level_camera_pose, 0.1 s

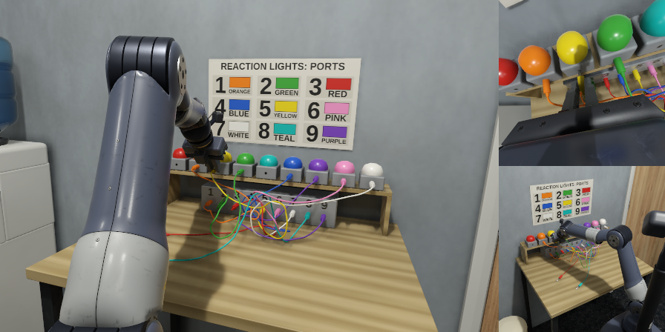R -98 200 954, 21 72 66, 95 0 -30, 13. Base. Camera 1175, 1 20 98, 100 -3 0
R476550489521572566595500470013 B500500500

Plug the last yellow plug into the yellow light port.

R477550492521572566595500470000
